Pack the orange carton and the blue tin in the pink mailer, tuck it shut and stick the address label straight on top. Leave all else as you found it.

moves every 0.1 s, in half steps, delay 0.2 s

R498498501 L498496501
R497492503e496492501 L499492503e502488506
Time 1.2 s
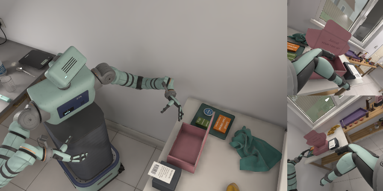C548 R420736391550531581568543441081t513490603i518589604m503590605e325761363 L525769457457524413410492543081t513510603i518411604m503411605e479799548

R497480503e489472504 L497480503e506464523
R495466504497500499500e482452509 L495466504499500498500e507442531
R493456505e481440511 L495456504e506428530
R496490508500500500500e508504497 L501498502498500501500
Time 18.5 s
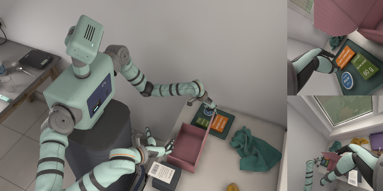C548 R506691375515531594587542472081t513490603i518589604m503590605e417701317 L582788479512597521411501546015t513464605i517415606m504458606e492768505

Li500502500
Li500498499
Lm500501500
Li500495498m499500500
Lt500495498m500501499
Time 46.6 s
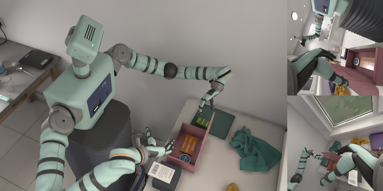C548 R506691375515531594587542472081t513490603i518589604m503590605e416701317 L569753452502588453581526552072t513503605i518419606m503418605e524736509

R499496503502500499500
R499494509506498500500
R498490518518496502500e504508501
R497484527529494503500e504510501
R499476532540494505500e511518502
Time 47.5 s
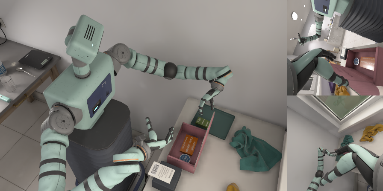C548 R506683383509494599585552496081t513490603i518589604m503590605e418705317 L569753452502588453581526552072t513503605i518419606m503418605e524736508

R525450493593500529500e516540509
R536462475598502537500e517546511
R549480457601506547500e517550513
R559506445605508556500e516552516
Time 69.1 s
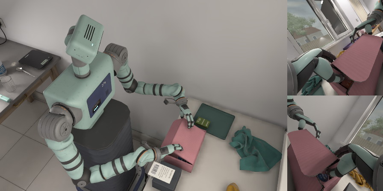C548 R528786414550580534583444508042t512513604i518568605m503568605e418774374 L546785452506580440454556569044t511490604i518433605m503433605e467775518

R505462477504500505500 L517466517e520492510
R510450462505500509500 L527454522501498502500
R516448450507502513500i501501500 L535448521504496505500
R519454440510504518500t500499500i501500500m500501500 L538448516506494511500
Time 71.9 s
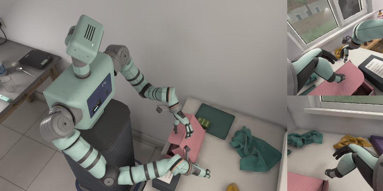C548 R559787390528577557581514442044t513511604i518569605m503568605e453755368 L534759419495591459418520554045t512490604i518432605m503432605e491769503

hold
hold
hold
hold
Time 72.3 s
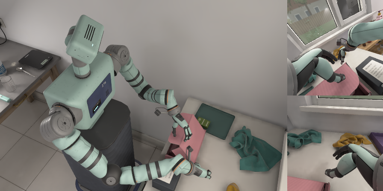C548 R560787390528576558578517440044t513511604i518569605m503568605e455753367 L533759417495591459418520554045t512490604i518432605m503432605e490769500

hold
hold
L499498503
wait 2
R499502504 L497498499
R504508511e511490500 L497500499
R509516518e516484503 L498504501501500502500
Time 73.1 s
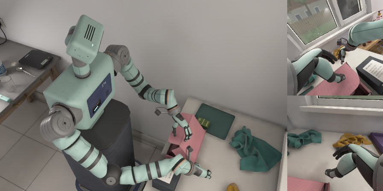C548 R560787390528576558579517440044t513511604i518569605m503568605e455753367 L533759417495591459419520554045t512490604i518432605m503432605e490769500

R511524524e517488513 L498508501
R510524528 L498512501
R506522528 L496516501
R500514523 L491522503
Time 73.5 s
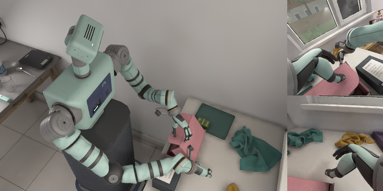C548 R562791394528576558579517440044t513511604i518569605m503568605e458751368 L533761417494591459418519554045t512490604i518432605m503432605e489769500

R495508517 L489530504499500498500
R492504513 L491532503
R493500509 L492534503499500498500t500499501
L494536502499500496500
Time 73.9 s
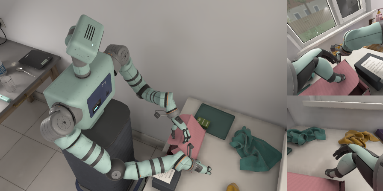C548 R563795399528576558579517440044t513511604i518569605m503568605e459751372 L532765417494591459418519555046t513490604i518432605m503432605e486771503

L498536501498500494500
R496498501t500498500 L498538501497500492500t500497500
Rt500497501 L498538501494500489500t499496500
L496534501491500482500
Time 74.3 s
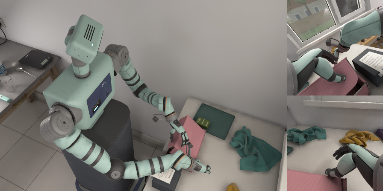C548 R562796400528576558579517440043t513512604i518569605m503568605e459752373 L531773418496591458419521554047t513492605i518432605m503432605e482773507

L491532503489500476500t498495500
Rt500496500 L487528505488500472500t498494499
Rt499496500 L483524506486500471500
L485518505488500477500t498494499
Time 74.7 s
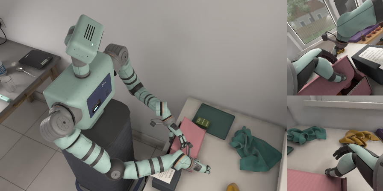C548 R562796400528576558579517440044t513512605i518569605m503568605e459752373 L530782418507588453422534553048t514492605i518432605m503432605e475774512

L489510504492500484500
Rt499496499 L494504502497500491500m500503500
Lt498497500
Li500501500m500504500
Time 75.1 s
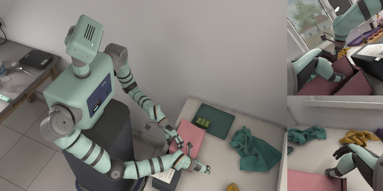C548 R562796400528576558579517440044t513511605i518569605m503568605e459752373 L528786419522582447430551550045t513488604i518431605m503429605e466775516

Lt498498500
R496498501 Lm501505500
L498498501501500504500t498498500
L498498501504500511500
R498490494t499496500 L497500499509500518500m500506499
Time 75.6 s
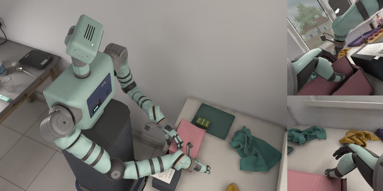C548 R562796400528576558579517440044t513511604i518569605m503568605e459752373 L528786419523581446431552549045t513489604i518431605m503430605e465775517

R500482487 L496502499511500526500
R500468475 L496500499513500531500
R495456462t500501500 L497500499515500531500m500507499
R485448450t500503500 L497502499515500531500m500508499
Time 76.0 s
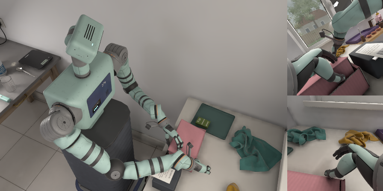C548 R562794399528577558579517440047t512508604i518569605m503568605e459752372 L527787419513586451425541552048t512491604i518432605m504429606e468775515

R475448447 L497504499513500531500t500495500m500508499
R474458456 L498508501513500529500m500508499
R480470469 L498512501513500525500t501496500
R488484485 L498512501510500518500
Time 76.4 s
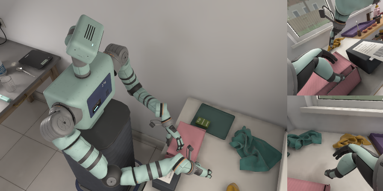C548 R560785389528577558578516440046t512510604i518569605m503568605e455751364 L526788420492591460418517555045t511489604i518432605m504432605e474774511

L498510501506500511500t501502500m499502500
L498506501502500506500t501503500m499500501
Lm499499501
Lm499498501
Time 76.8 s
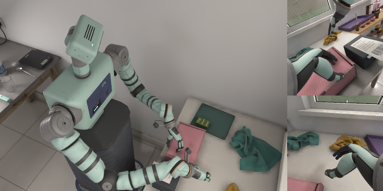C548 R557781385528576558579516440045t513510604i518569605m503568605e453751360 L526790420479592466417501555039t512486604i518432605m504437604e478774507

Lt500501500m499497501
Lm499496501
R499498503499496498500 Lm499495502
R497498510497490492500e495498491 Lm499494502
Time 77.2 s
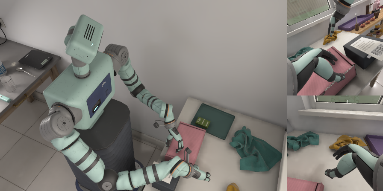C548 R557781385528576558579516440045t513510604i518569605m503568605e453751360 L526790420478591466417501555042t513489604i518432605m504436604e478774507

R491500518495482485500e486504484
R483502525493472475500e474510482 Lm499493502
R474504535491464467500e465514479 Lm499492502
R463506541488460460500e455516476 Lm499491502
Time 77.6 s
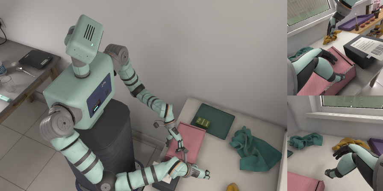C548 R556782388528576559585508449045t512510604i518569605m503568605e452751358 L526790420478591466417501555043t512489604i518432605m504436604e478774507

R452506545487460452500e448518472
R438504547487460445500e440516468 Lm499490502
R424502548488464441500e434512468 Lm499490502
R411500542489474438500e429508468 Lm499489502
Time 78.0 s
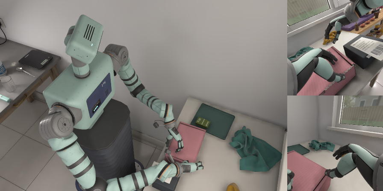C548 R547783397535571561594474476045t512510604i518569605m503568605e442755353 L526790420478591466417501555043t512489604i518432605m504435604e478774507

R401496533491484438500e427504467 Lm499489502
R395494522492496441500e429498466
R395494510495508449500e432494469 Lm499490502
R402496492496520459500e436490474
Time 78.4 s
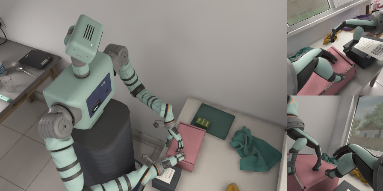C548 R531783404552559562578437494045t512510604i518569605m503568605e426758347 L526790420478591466417501555044t512489604i518432605m503433605e478774507

R409496481497526467500e440490479
R417498474498530475500e445490483
R426504471497530486500e453490487 Lm498496502
R439504471497528492500e462490490
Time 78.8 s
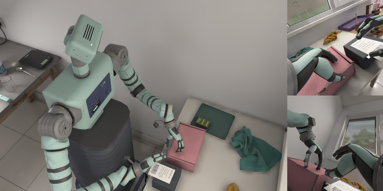C548 R508781401578539549551415488045t512510604i518569605m503568605e411757342 L526790420478591466417501555046t512489604i518432605m504428605e479774507

R455504476497524497500e472492493 Lm498497502
R473504484497516499500e484496497 Lm499498501
R489500493 Lm499499501
hold
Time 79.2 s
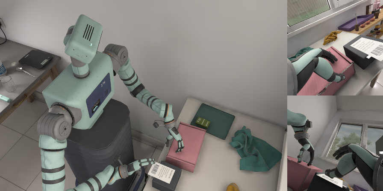C548 R496782395588536532543412481045t512510604i518569605m503568605e402755339 L526790420479591466417501555047t512489604i518432605m503428606e479774507

Lm499500501
Lm499500501
Lm499501501
hold
L499504503m499502501
R501498502
Lm499503500
hold
Lm499503500
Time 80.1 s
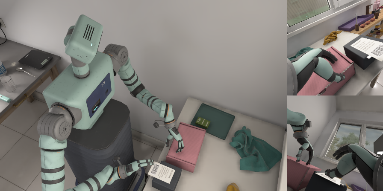C548 R496783394588536530543412480045t512510604i518569605m503568605e401755339 L526790420479591466417501555046t512489604i518432605m503429606e479774507

Lm499504500
R499498503t500504500i500497500m500497500 L499502503
R501504502t500505500i500495500m500495500 L498494505m499504500
R501510504t500505500i500495500m500495500 L501484510m499505500
R503518503t500504500i500495500m500495500 L511470519496496501500m500502500
R504526501500502500500t500504500i500495500m500495500 L523464530492490501500m501499500
R506526500t500504500i500495500m500495500 L537472544488486502500
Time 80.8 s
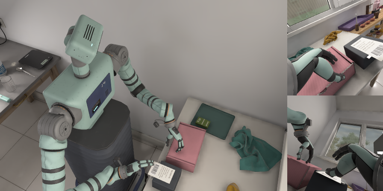C548 R496784394588536530543412480038t513514604i518565605m503564605e402756340 L526790420478591466417500555044t512489604i518432605m503433606e479773508

R509524497i500495500m500495500 L549482555486482503500
R515516495t500504500i500495500m500495500 L557486558484480502500
R518510491t500504500i500495500m500495500 L559488560482480502500
R516504492t500504500i500495500m500495500 L560488562482480502500
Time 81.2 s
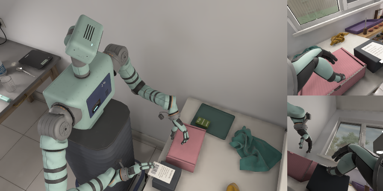C548 R498790394589536530542412480027t513519604i518558605m503558605e404758342 L534783429480588457411503546045t512489604i518432605m503433606e479773513

R511498494t500504500i500495500m500495500 L557488560483480500500
R504494499t500504500i500495500m500495500 L554490557483480500500
R500492500t500504500i500495500m500495500 L548490551485482501500
R498492501t500504500i500495500m500495500 L535492539490486501500
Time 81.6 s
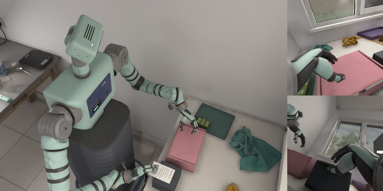C548 R501792392588536530543412480016t513523604i518552605m504551605e407758342 L548781442487581443405507532045t512489604i518432605m504432606e479771521

R496494501t500504500i500494500m500495500 L521494524494492500500
Rt500505500i500494500m500495500 L510496511497496499500e497504497
R496496501t500505500
Rt500505500
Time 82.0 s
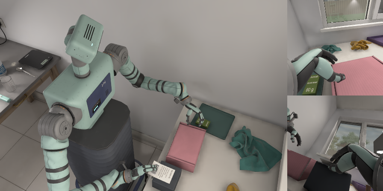C548 R501791392588536530543412480006t513527604i518546606m503545605e406758342 L556779450492576435403509521045t512489604i518432605m504432606e479770525

Rt500505500
Rt500506500
R498496501t500504499i500496499m500497499
Rt500507497i499493497m500495498
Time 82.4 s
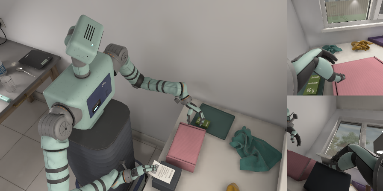C548 R501791392588536530543412480000t513531605i518543606m503544606e406758342 L556779451493575435403509521045t512489604i518432605m504432606e478770524

Rt501511495i499490496m500494497
hold
Ri499493497
hold
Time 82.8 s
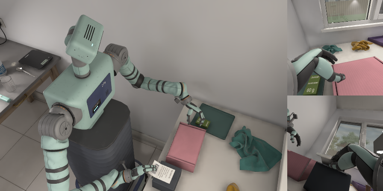C548 R501790392588536530543412480000t513532605i518541605m503543606e406758342 L557779451493575435403509521045t512489604i518432605m504432606e478771524

Lm500501500
R496492501 Lt500495500i500505500m500506500
R496484501
R494470502500498500500 Lt500495500i500505500m500505500
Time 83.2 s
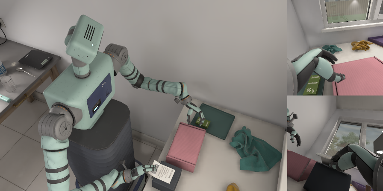C548 R501790392588536530543412480000t513533604i518541605m503542606e406758342 L557779451493575435403509521045t512489604i518432605m504433606e478771524

R494454502e497480480 Lt500496500i500504500
R503444508499498498500 Lt500496499m500502499
R512440515499496498500 Lt500499500m500501500
R525442523 Lt500498500i500502500m500501500
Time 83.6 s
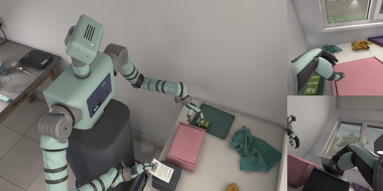C548 R501784393588536530543412480000t513533604i518541605m503542606e405756339 L556779451493575435403509521033t513484605i518438605m504439606e478770524

R537446532500498500500 Lt500500501i500501500m500499500
R544454542500498500500 Li500499500
R548468547 Li500499500
R554484551500498500500
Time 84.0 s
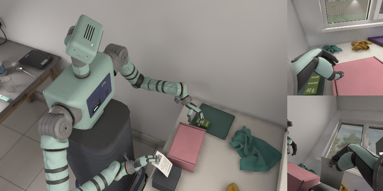C548 R506773397588536532543412481000t513533604i518541605m503542606e409755338 L556779450493575435403509521029t513482605i518440605m504440605e478770524

R557496554e563520539 Lm500501500
R558500556e565518545 Lt500500499
R556502557e562518548
R556504557
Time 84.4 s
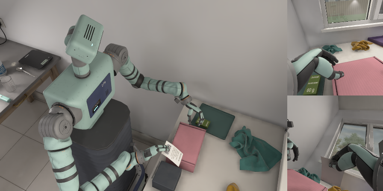C548 R518769409587536533543412482000t513533604i518541605m503542606e420759346 L556779451493575435403509521030t513482605i518439605m504439605e478770524

R556504557
R555502555
R552502552
R543500542
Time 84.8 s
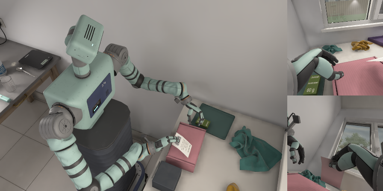C548 R531770421587536533543412482000t513533604i518541605m503542606e433763358 L557779451493575435403509521030t513482604i518439605m504440605e478771524

R529498528500498500500
R514498514
hold
R497498499
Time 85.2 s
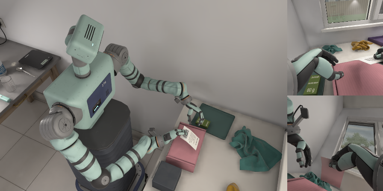C548 R541771431587536534543412482000t513533604i518541605m503542606e443763368 L557779451493575435403509521030t513482604i518439605m504440605e478771524

hold
hold
hold
hold
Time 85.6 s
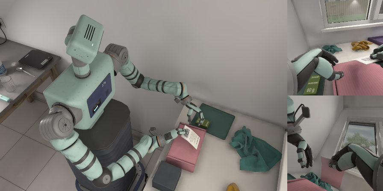C548 R542771432587536534543412482000t513533604i518541605m503542606e443763369 L556779451493575435403509521030t513482604i518439605m504440605e478771524

R495498498
hold
R497496497
hold
hold
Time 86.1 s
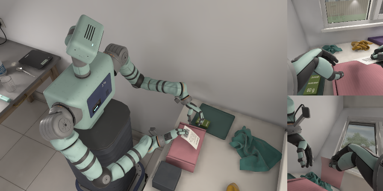C548 R542771431587536534543412482000t513533604i518541605m503542606e443763368 L557779451493575435403509521030t513482604i518439605m504440605e478771524

R498502501 L499496498
R496510501t502511496i498492497m501495497 L499494496
R494518500500498500500 L497494491
R492526501500496500500 L497492484
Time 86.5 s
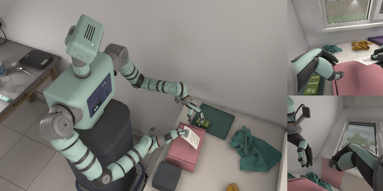C548 R542772431587536534543412482000t513533604i518541605m503542606e443763368 L557779450493575435403509521030t513482604i518439605m504440605e478771524

R490528501 L496492476
R486528503500498500500 L493494469
R485530505 L489496462
R485530505 L484500455
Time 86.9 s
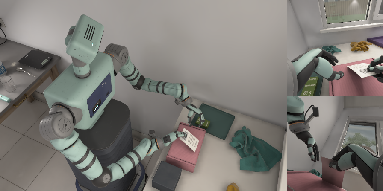C548 R540778432586536536544412483000t513533604i517541605m503541605e443763369 L556778446493575435403509521030t513482604i518439605m504440605e479771522

R486530503e501502510 L480508443
R488528502t501511496m501497498e503500509 L476514438
R492518501 L474526445
R496510501 L476536456
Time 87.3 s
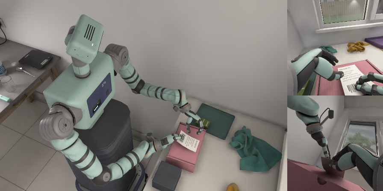C548 R537785433586536536544412483000t513533604i517541605m503541605e442764371 L553780435493575435403509521030t513482604i518439605m504440605e479773514

R498502501 L484534474
L492528488e496502501
L497520497e503500508
L498510501e502500506
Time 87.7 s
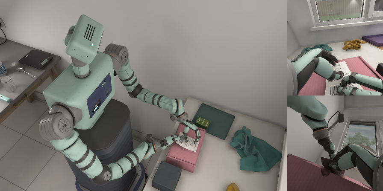C548 R537788433586536536544412483000t512533604i517541605m504542605e442764372 L550788427493575435403509521030t513482604i518439605m504440605e475775508

Ri500493497m500498499
Lt498500501
Lm500499500
Rt502512496m499499500 Lt498501501
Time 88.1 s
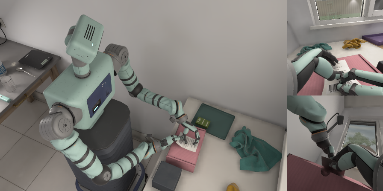C548 R537788433586536536544412483000t512532604i517540605m504541604e442765372 L549790427493575435403509521030t514482604i518439605m504440605e475775509

Rt502510497i500496498 L497502499t497501500
Rt501503499i500499500m501500500 L497508499500500500500
Rt500499500i500501501m501501500 L497514499t497502500
Ri500502501m501502500 L498516501m499500501
